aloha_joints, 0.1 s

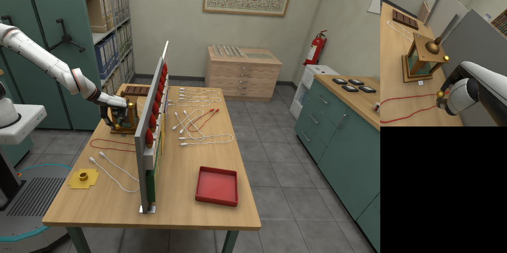R joints 21 25 91 27 59 -105, 697 -110 137, 6 -6 -100, 73 69 1, 10, tips 21 45 176, 22 87 178, 10 64 89, -14 61 79, -31 60 72. Torso joints 471. Base. Camera 993 -990 753, 5 82 -57, 100 -2 6
[0.360, 0.443, 1.581, 0.465, 1.022, -1.836, 0.07, 0.021, 0.045, 0.176, 0.022, 0.087, 0.178, 0.010, 0.064, 0.089, -0.014, 0.061, 0.079, -0.031, 0.060, 0.072, 0.471, 0.000, 0.000, 0.000]

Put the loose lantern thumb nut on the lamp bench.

[0.420, 0.581, 1.483, 0.469, 1.117, -2.045, 0.00, 0.022, 0.056, 0.173, 0.023, 0.077, 0.175, 0.010, 0.064, 0.089, -0.015, 0.061, 0.079, -0.031, 0.060, 0.072, 0.471, 0.000, 0.000, 0.000]
